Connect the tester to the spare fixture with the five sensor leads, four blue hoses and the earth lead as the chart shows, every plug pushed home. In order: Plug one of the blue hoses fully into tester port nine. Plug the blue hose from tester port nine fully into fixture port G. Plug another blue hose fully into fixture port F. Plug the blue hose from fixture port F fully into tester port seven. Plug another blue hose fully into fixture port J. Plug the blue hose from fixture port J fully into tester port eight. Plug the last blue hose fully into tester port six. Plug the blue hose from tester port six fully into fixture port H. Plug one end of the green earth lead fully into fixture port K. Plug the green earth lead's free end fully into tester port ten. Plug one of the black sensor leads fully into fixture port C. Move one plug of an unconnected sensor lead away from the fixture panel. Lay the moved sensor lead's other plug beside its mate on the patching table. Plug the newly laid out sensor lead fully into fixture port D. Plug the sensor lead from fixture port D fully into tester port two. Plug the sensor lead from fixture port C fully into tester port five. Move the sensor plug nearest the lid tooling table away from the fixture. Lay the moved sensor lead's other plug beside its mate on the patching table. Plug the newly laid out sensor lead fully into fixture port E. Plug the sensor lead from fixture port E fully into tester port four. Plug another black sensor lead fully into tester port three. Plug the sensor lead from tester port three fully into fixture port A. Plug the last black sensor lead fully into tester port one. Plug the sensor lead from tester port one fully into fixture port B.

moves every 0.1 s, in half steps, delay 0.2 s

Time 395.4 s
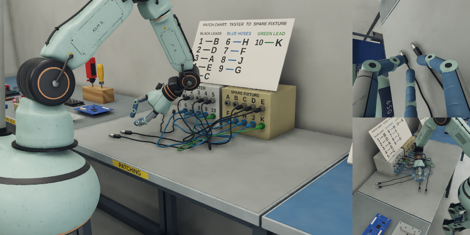C515 R462590577424562521559579483024t500478647i518509646m484508646e471478536

R487508506500508500500t500501500m499501500
R474514511500514500500
R467522513500516500500
R467526513500516500500
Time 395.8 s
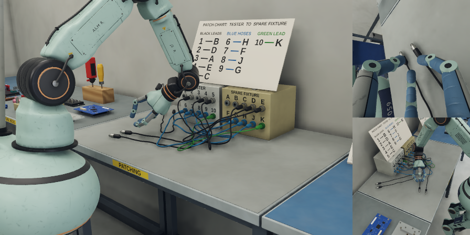C515 R460591578425562523559579482025t500479646i518510647m483510646e471478536

R474528511500512500500
R484528509
R492530503
R497530501
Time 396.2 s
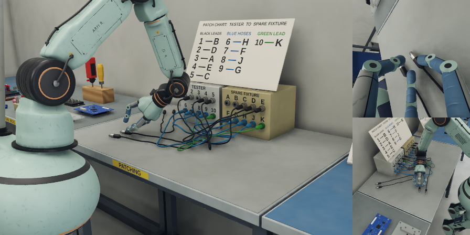C515 R454596581427562531556579475025t500479647i518510647m482511646e470479538

R500520500
R500510500m500502501
Rm500505502
Ri501506502
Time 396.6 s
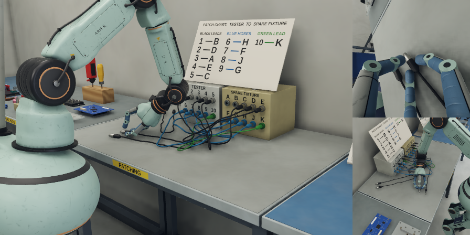C515 R453601581427561531556579475022t500479647i518506645m482506645e472483540

Rt500509500i489498501m511498501
Ri482495493m521494489
hold
Ri488500494m515499490
Rt500504499i487501494
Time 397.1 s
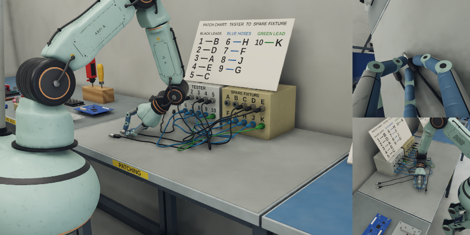C515 R453602581428562531556579475011t500486647i513503646m488503646e472483540

Rt500505498
Rt500506498m514498492
hold
hold
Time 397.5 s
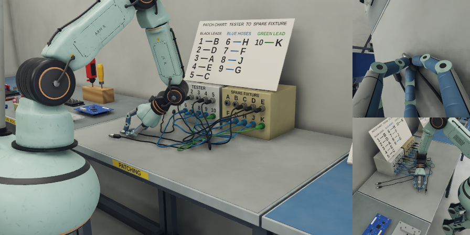C515 R453602581428561531556579475009t500488647i513503645m489504643e472483540

hold
R500488500
R501472498
R503456497t500499500
R505450498t500497500
R503464499t500496500
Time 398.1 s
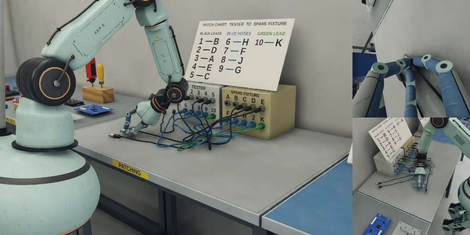C515 R453599581428562531556579475008t500490646i513505645m489505643e470481539

hold
hold
Rt500501500
R502496501500502500500
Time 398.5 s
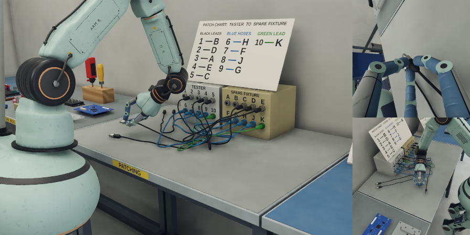C515 R453592581428562531557579475011t500486647i514505645m489504643e467476536

R506472500498504495500
R511448500496508490500
R519446501488520480500
R527454502481532471500
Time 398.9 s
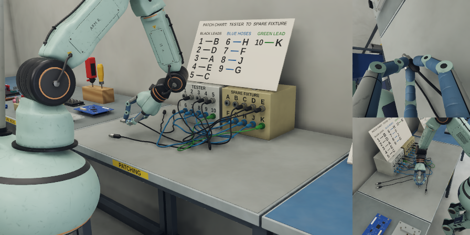C515 R454590581429563532557578474010t500486647i514505645m489504643e466473535

R532464502480536468500
R533472503482540469500
R533476503484544470500
R532478502487546473500
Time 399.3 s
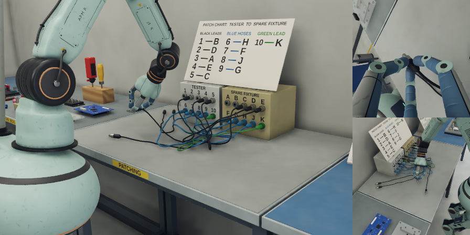C515 R460580581450579536563562453010t500486647i514505645m489504643e453460526

R532482502491548475500
R531484504494548476500
R531484504498550478500
R532486502502550479500
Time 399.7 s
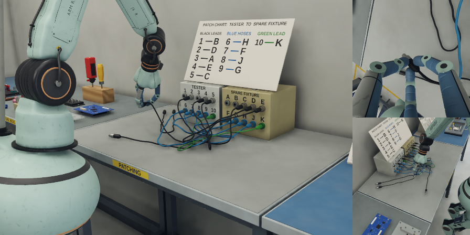C515 R468576582481590540553544427010t500486647i514505645m489504643e441452518

R532488502505550483500
R532492502508552484500
R533494504513550484500
R536496501515550484500
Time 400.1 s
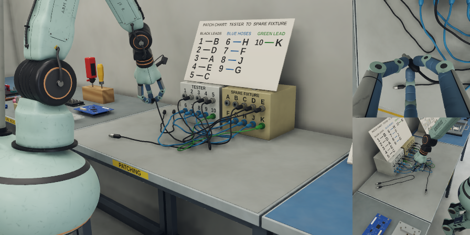C515 R476573583510590542527538412010t500486647i514505645m489504643e434449513

R537498500517550485500
R540500503520550487500
R538502507525546486500
R542504508527546485500
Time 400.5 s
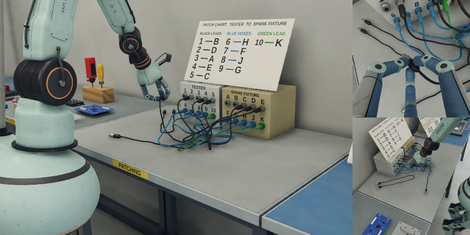C515 R485571583537583542497546411010t500486647i514505645m489504643e433449514

R545508511529544486500
R549512517531542487500
R552520527530534488500
R551526533525526491500
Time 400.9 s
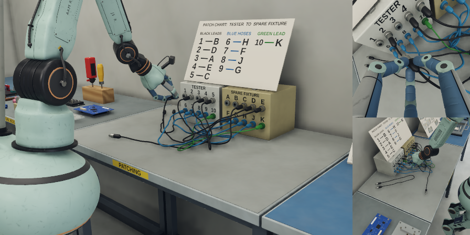C515 R495571585559569541474564428010t500486647i514505645m489504643e437452521

R543526532513516494500
R530522527
R516512515501500498500
hold
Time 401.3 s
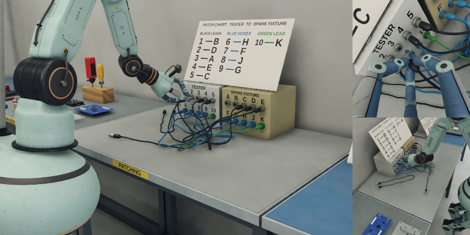C515 R506576591571558539466577446010t500486647i514505645m489504643e444460534

hold
hold
R507496505
R513492510
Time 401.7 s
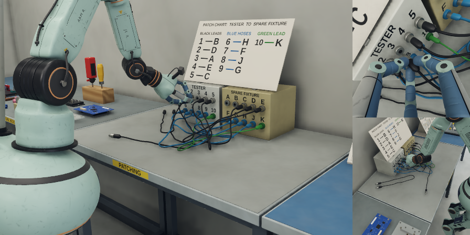C515 R508577593572558539467578447010t500486647i514505645m489504643e446462536

R512496509
R506502507
R504506506
R504506506
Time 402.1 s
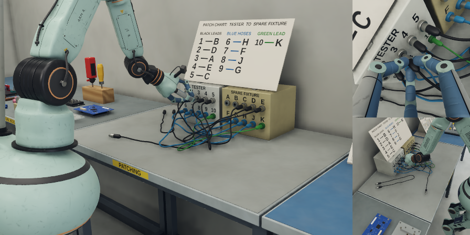C515 R510576595572558539467578446010t500486647i514505645m489504643e446462536

R504504506
R504500506
R504500506
R505500504
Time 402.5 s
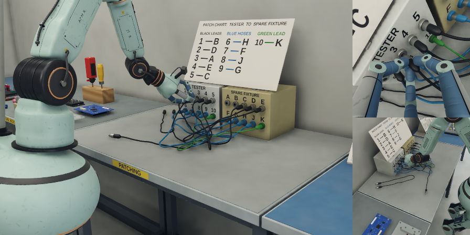C515 R510577595572558539467578446010t500486647i514505646m489504643e447463537

R505500504
hold
hold
R508500507
R511498511
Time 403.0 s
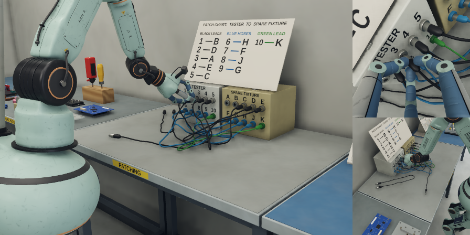C515 R511577596572558539467578446010t500487647i514505646m490505643e447463537

R509498510
hold
R506500507
hold
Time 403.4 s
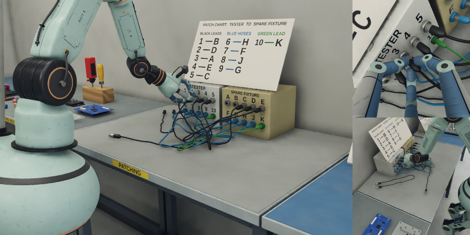C515 R511577596572558539467577446011t500487647i515506646m490506643e447463537

Rt500493500i503505501m491504504
R503500503i504505501m490505505
R500502500i504505501m489505505
R497502497499498502500m491503504
R493502495499496502500i501501500m492502502
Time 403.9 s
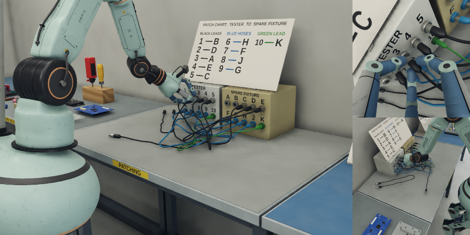C515 R512577597572558539467578446022t500481647i517510647m485510646e447463537

R489502489500492500500m493502502
R486502486500490500500
R491502490
R497502497500498500500m498500500
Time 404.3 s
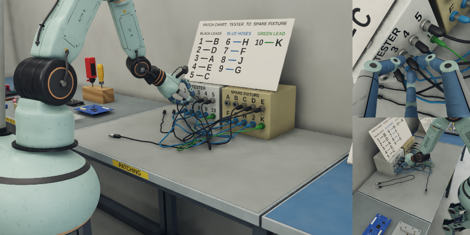C515 R510577595569558542469577445027t500480647i518510646m480511648e447462536

Ri499500500m500500499
Rm501499499
Rt500507500i492495500m509496499
Ri482489489m518490492
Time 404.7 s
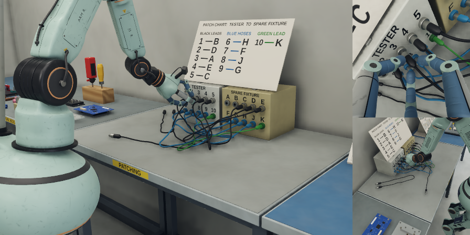C515 R509577594569558544470577444028t500480647i518511647m478511648e447462535

Ri482489489m519490490
Ri482489488m519490489
Ri483491487m519492488
Rt500503499i482492487m519493488
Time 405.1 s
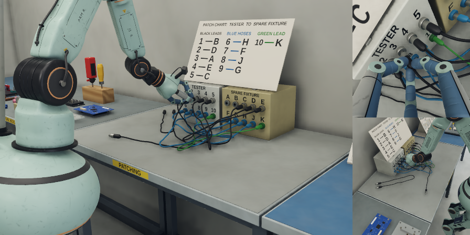C515 R509577594569558544470577444008t500485647i508504642m488505644e447462535

Rt500505498m520495488
Rt500508497m519495488
Rt500509496
Rt500511495
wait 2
R506500507
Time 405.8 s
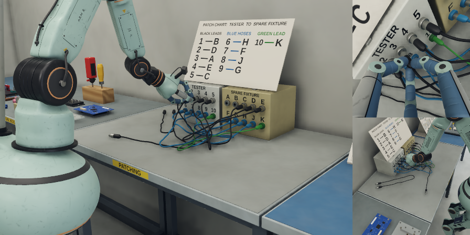C515 R509577594569558544470577444007t500486647i509503642m490504643e447462535

R509500510
R513500511
R516500515
R515500517
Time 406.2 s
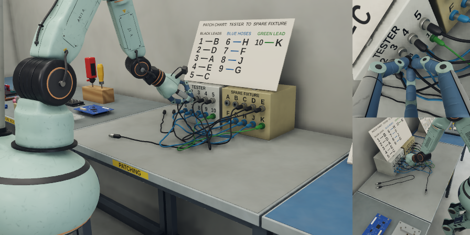C515 R510577595569558544470577444007t500487646i509504642m490506643e447462535

R516502515
hold
R510500513t500497501
Rt500495502
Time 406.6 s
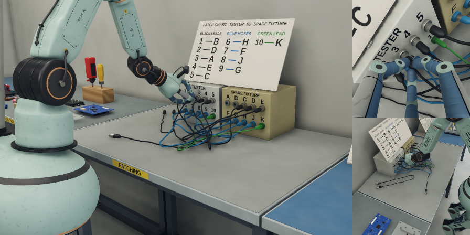C515 R511577596568559543470577444007t500488646i509505642m490507643e448462535

Rt500493502
R511500511t500492500i501501502m496501502
R506500507t500493499i512508505m488505504
R501502503t500497499i514509506m487506505
R498506499i513507505m488504504
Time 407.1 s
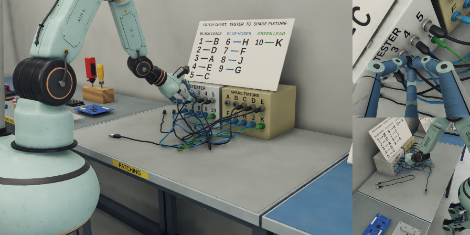C515 R511577596568559543470577444011t500482648i510505642m490507643e448463535

R491502494i505503502m491503503
R488496491
R484490487m496502501
R469478479497498501500i500501500m498501500
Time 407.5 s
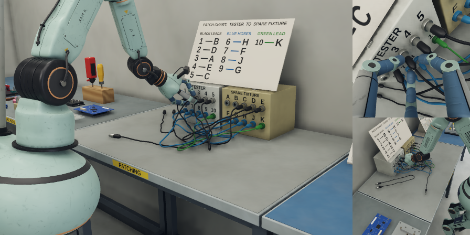C515 R511577596568558544470577444030t500478647i521511648m479512648e448462536

R453466471493494502500i498499499m500500499
R440466461476478506500i497498499m503499499
R435472457460458508500i497498499m505498499
R442482457454446512500m505498499
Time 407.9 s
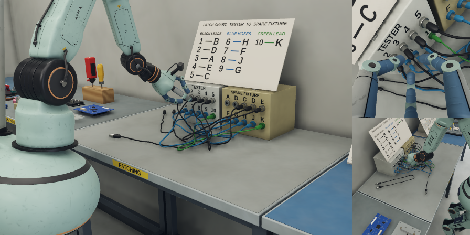C515 R504573591567560544471576442033t500478647i521513648m476513648e442457530

R448492462458444513500
R465498475472458510500
R482500486484474507500
R490502492489482506500
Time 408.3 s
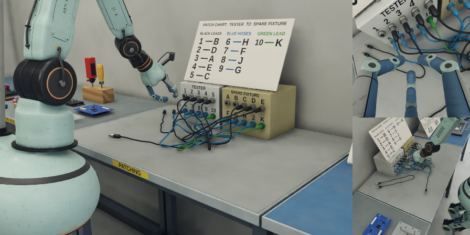C515 R490569582547577544493553415028t500478647i519511647m481511647e433449514

R490500492491484505500
R491502490490484504500
R489502489490484504500
R488500493491484505500
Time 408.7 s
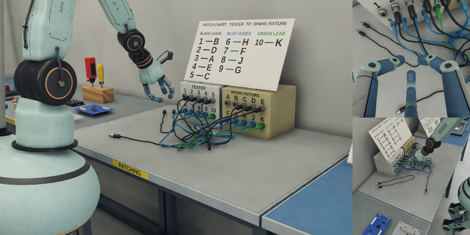C515 R487569580536583543505544410027t500478647i519511647m481511647e432448511

R486502492491478505500
R477508482487460512500
R465512473484442519500
R462514472488434525500
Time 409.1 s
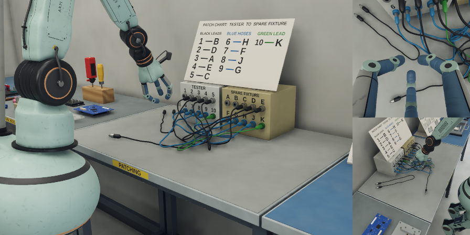C515 R484570578527587541516537409027t500478647i519511647m481511647e431448509

R462518472493432529500
R462524472502434533500
R462528470511436539500
R462532472518442542500
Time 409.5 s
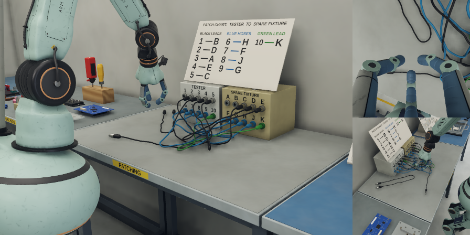C515 R474573572493592538551536422027t500478647i519511647m481511647e436449511

R460538476523448546500
R458548481527456547500
R461552489525466544500
R470544499516480526500
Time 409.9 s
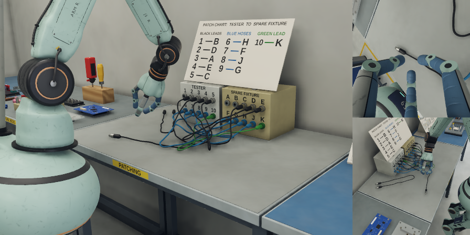C515 R464579566450579536564561454027t500478647i519511647m481511647e453457519

R477536504
R486518503
hold
R500500500
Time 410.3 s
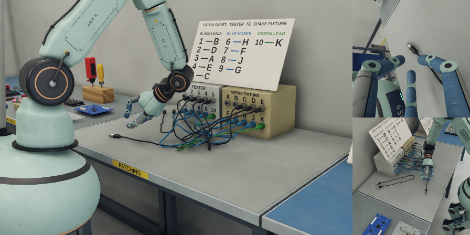C515 R457588565429562535556579473027t500478647i519511647m481511647e469470526

hold
R497502503t500501500i498499499m502499499
R481510510i499499500m501499500
R463518518
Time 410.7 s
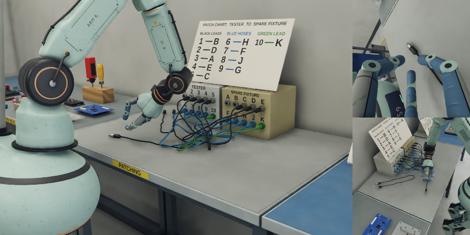C515 R456589565429562535556579473027t500478647i519511647m481511647e469471527

R452524524500498500500
R452530524
R464532516
R479530509
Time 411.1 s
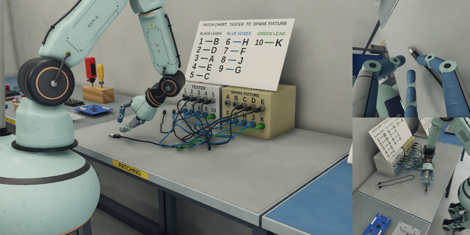C515 R449593569429562534556578473025t500479647i518510647m482510647e468472531

R491532505
R497532503
R499520502
R500508500500500500500i501504501m499504501
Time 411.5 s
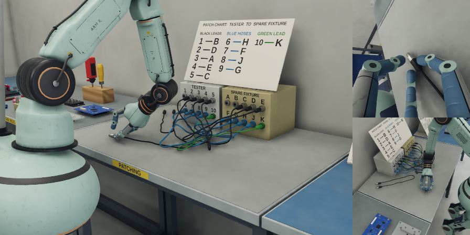C515 R444600571429562534556579473025t500479647i518510647m482510647e469477536

hold
R497506501i502507501m498507501
Rt500509500i487497499m513498499
Ri482494492m519494492
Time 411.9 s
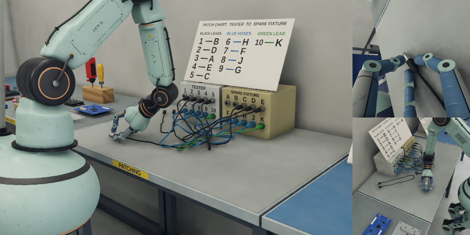C515 R444601571429562534556579474021t500479647i517505645m483505645e470478537

Rm517495492
Ri487499493m513499493
Rt500504499m513500494
Rt500506498
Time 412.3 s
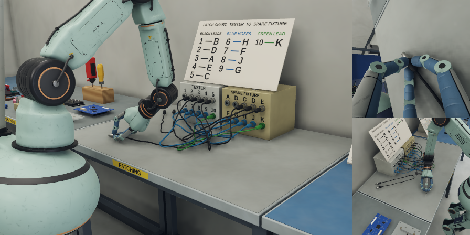C515 R443602571429562534556579474009t500487647i512502645m488502645e470479537

Rt500508498
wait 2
Rt500501499
Rt500501498
Rt500501497
Rt500502496
R500498500t500504497
R500486500t500505498
R501470498
R503454497
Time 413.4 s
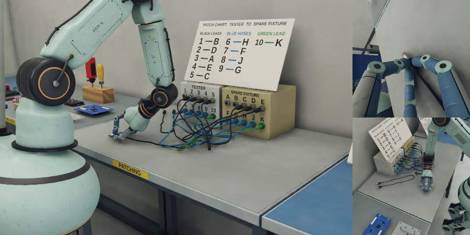C515 R443602571429562534556579473008t500488644i512503645m488503645e470479537

R505450498
R503470499
R500490500
hold
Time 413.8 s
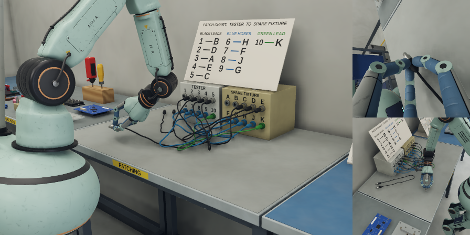C515 R444592571429562534556578473008t500490645i512504645m488504645e466472533

hold
R503468499
R507438498500504500500
R520430493503520497500
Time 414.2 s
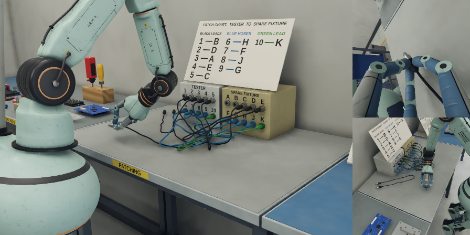C515 R444591571429562534556579473008t500490645i512504645m488504645e465471532

R535432488505538493500
R550446483502548494500
R559462482501552498500
R560474485499554502500
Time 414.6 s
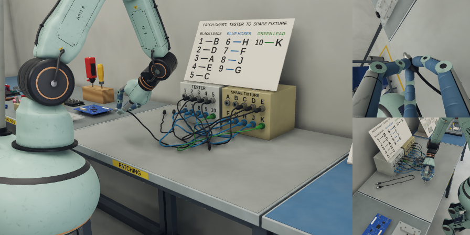C515 R450576570440563548552577464008t500490645i512504645m488504645e456460522

R560478485499554502500
R560480485501554503500
R560480485501554503500
R562482486502552505500
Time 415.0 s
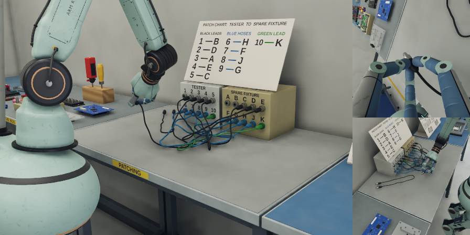C515 R464570567463563568533578446008t500490645i512504645m488504645e450454512

R562484486502552505500
R565488487502554505500
R567492488503552508500
R571498489504552510500
